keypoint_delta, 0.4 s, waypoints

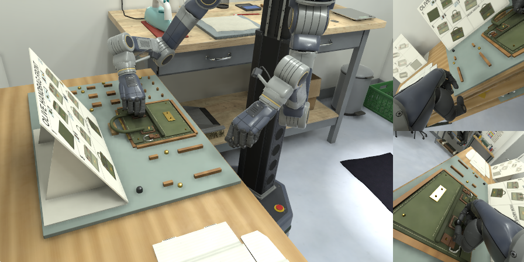R -172 619 1032, 0 100 1, 40 1 -91, 3, tips 16 34 106, 18 60 107, 6 45 69, -10 42 62, -21 41 56. L 149 565 792, 0 100 0, 87 0 49, 10, tips 18 -29 107, 17 -65 108, 7 -43 74, -10 -40 66, -21 -39 60. Base. Camera 640, 2 55 84, 100 -4 0

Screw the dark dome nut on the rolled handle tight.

R501501501499499504503499494t497497499i503504500m500500500r500500499l500500500 L500500500504500503496500498t500500500i500500500m500500500r500500500l500500500 B500500500
